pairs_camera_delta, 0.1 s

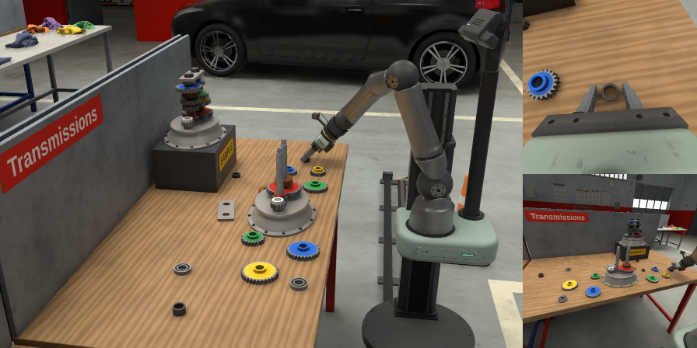R 172 -69 2305, -62 60 50, 33 -37 87, 46. Camera 863, -2 -92 -39

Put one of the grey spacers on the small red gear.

position x=+0 y=+0 z=+0 grip=-40
